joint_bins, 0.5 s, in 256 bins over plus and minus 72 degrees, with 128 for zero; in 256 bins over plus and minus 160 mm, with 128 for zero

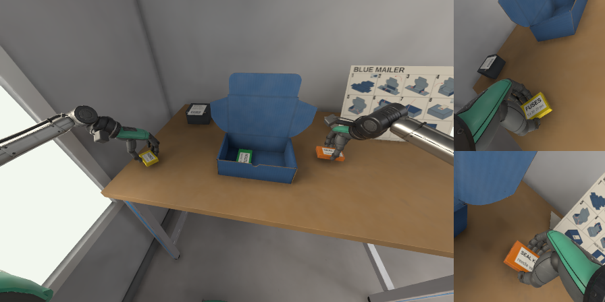R joints 77 51 -67 85 54 -64 39, 650 -281 39, 0 0 -100, 100 -6 0, 49, tips 16 14 125, 21 78 126, 4 78 125, -13 78 122, -27 74 109. L joints 50 78 -41 92 101 -60 -34, 522 402 39, -1 0 -100, -79 62 1, 40, tips 16 -18 124, 21 -73 126, 4 -73 126, -13 -73 122, -28 -69 110. Torso joints 222. Base. Camera 156 17 421, 74 15 -65, 18 -98 -3

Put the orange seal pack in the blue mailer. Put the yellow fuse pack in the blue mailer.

139 136 134 145 145 115 115 92 127 128 127 128 128 128 128 128 128 128 128 128 128 128 128 143 125 134 140 127 108 139 67 128 128 128 128 128 128 128 128 128 128 128 128 128 128 128 128 128 128 128
